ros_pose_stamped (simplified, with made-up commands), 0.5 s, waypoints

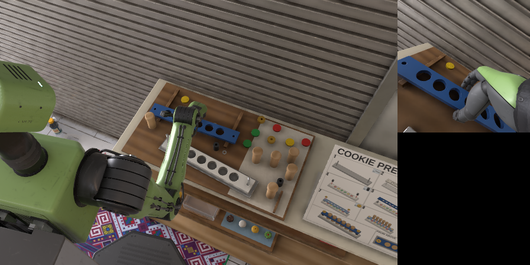R 550 -170 34, 1 8 -100, 99 -16 0, 60, tips 15 9 125, 24 84 125, 6 85 126, -10 40 65. Base. Camera -185 -423 1210, 50 16 -85, 24 -97 -4
pose: {position: {x: 0.5502, y: -0.1699, z: 0.0344}, orientation: {x: -0.761, y: -0.647, z: -0.031, w: 0.025}}
gripper: {position: 0.0603}
thumb: {thumb_x: 0.0154, thumb_y: 0.0090, thumb_z: 0.1245}
index: {index_x: 0.0235, index_y: 0.0840, index_z: 0.1254}
middle: {middle_x: 0.0062, middle_y: 0.0845, middle_z: 0.1256}
ring: {ring_x: -0.0099, ring_y: 0.0403, ring_z: 0.0651}
base: {forward: 0.0000, left: 0.0000, turn_left: 0.000}

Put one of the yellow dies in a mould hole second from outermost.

pose: {position: {x: 0.5495, y: -0.1688, z: 0.0590}, orientation: {x: -0.762, y: -0.646, z: -0.030, w: 0.024}}
thumb: {thumb_x: 0.0154, thumb_y: 0.0093, thumb_z: 0.1245}
index: {index_x: 0.0235, index_y: 0.0845, index_z: 0.1254}
middle: {middle_x: 0.0062, middle_y: 0.0847, middle_z: 0.1257}
ring: {ring_x: -0.0099, ring_y: 0.0403, ring_z: 0.0654}
